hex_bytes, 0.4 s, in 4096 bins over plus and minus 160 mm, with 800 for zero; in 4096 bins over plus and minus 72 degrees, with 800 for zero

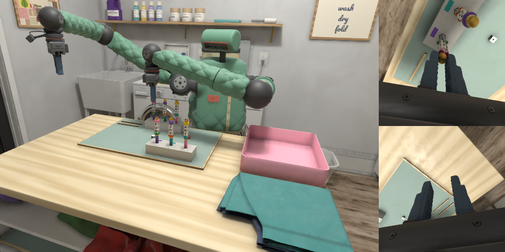R -552 172 1052, 0 100 0, -60 0 80, 28. L -164 301 1137, 1 100 0, -1 0 -100, 12. Camera 1322, 1 36 93, 100 -3 0

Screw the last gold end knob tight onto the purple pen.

800800800800800800BF080F8107F9800800800EAF
